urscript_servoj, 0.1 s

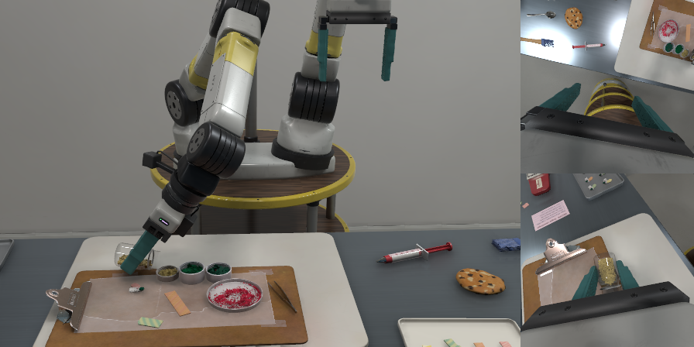R joints -31 52 -40 84 -16 61 111, 653 -241 48, -10 -58 -81, -98 18 0, 40. L joints -7 2 0 92 -9 87 7, 483 173 342, 0 0 -100, 0 -100 0, 110. Camera 1606 -70 581, -93 5 -36, 6 100 0
servoj([-0.5395, 0.9104, -0.6899, 1.4632, -0.2801, 1.0684, 1.9424]) # right
rq_move(162) # right
servoj([-0.1178, 0.0351, 0.0027, 1.5988, -0.1600, 1.5266, 0.1290]) # left
rq_move(0) # left

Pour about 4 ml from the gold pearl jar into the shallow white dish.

servoj([-0.5958, 0.9811, -0.7377, 1.4306, -0.3321, 1.1265, 1.9977]) # right
rq_move(254) # right
